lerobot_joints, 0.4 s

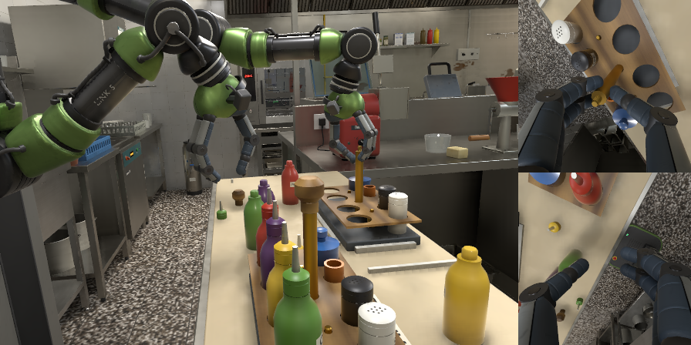R joints 7 -8 137 22 -94 153, 418 -219 1107, 0 0 -100, -88 -48 0, 38, tips 0 -28 145, 12 27 147, -12 26 146. L joints -22 59 30 -7 -110 -20, 714 -35 1076, 23 -20 -95, -72 62 -30, 8, tips 0 14 144, 12 -10 146, -12 -12 145. Torso joints 778. Base. Camera 415 -814 1238, 9 97 -23, 99 -11 -5
{"right_j1.pos": 6.5, "right_j2.pos": -7.7, "right_j3.pos": 137.1, "right_j4.pos": 21.8, "right_j5.pos": -94.4, "right_j6.pos": 153.4, "right_grip.pos": 30, "right_thumb_x.pos": 0.0, "right_thumb_y.pos": -28.0, "right_thumb_z.pos": 145.4, "right_index_x.pos": 11.5, "right_index_y.pos": 26.9, "right_index_z.pos": 146.7, "right_middle_x.pos": -11.5, "right_middle_y.pos": 26.5, "right_middle_z.pos": 146.4, "left_j1.pos": -22.0, "left_j2.pos": 58.8, "left_j3.pos": 29.6, "left_j4.pos": -7.5, "left_j5.pos": -109.7, "left_j6.pos": -20.1, "left_grip.pos": 6, "left_thumb_x.pos": 0.0, "left_thumb_y.pos": 13.6, "left_thumb_z.pos": 144.3, "left_index_x.pos": 11.5, "left_index_y.pos": -10.3, "left_index_z.pos": 145.5, "left_middle_x.pos": -11.5, "left_middle_y.pos": -12.0, "left_middle_z.pos": 145.3, "t1.pos": 777.5, "forward.pos": 0.0, "left.pos": 0.0, "turn_left.pos": 0.0}

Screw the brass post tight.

{"right_j1.pos": 6.6, "right_j2.pos": -7.8, "right_j3.pos": 137.1, "right_j4.pos": 21.9, "right_j5.pos": -94.4, "right_j6.pos": 153.3, "right_grip.pos": 30, "right_thumb_x.pos": 0.0, "right_thumb_y.pos": -28.0, "right_thumb_z.pos": 145.5, "right_index_x.pos": 11.5, "right_index_y.pos": 26.7, "right_index_z.pos": 146.8, "right_middle_x.pos": -11.5, "right_middle_y.pos": 26.8, "right_middle_z.pos": 147.2, "left_j1.pos": -22.2, "left_j2.pos": 57.7, "left_j3.pos": 32.2, "left_j4.pos": -23.7, "left_j5.pos": -90.5, "left_j6.pos": -85.4, "left_grip.pos": 0, "left_thumb_x.pos": 0.0, "left_thumb_y.pos": 0.5, "left_thumb_z.pos": 138.5, "left_index_x.pos": 11.5, "left_index_y.pos": -1.1, "left_index_z.pos": 141.7, "left_middle_x.pos": -11.5, "left_middle_y.pos": -2.9, "left_middle_z.pos": 141.7, "t1.pos": 777.5, "forward.pos": 0.2, "left.pos": -0.1, "turn_left.pos": 0.0}
